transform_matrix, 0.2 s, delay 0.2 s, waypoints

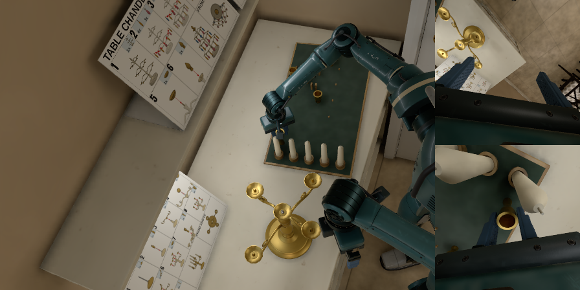R 417 -465 78, 0 -1 -100, 100 10 0, 33. L 398 122 582, 0 0 -100, 0 100 0, 110. Base. Camera 525 443 1626, 7 -52 -85, -95 22 -21
right matrix: -0.096 0.995 -0.001 0.417 0.995 0.096 -0.009 -0.465 -0.009 -0.002 -1.000 0.078; gripper: 0.033
left matrix: -1.000 -0.001 0.000 0.398 -0.001 1.000 -0.001 0.122 0.000 -0.001 -1.000 0.582; gripper: 0.110
base: 0.000 0.000 0.000

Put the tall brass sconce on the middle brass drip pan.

right matrix: -0.111 0.994 0.001 0.416 0.994 0.111 -0.002 -0.465 -0.002 0.001 -1.000 0.078; gripper: 0.000
base: -0.001 0.000 -0.001
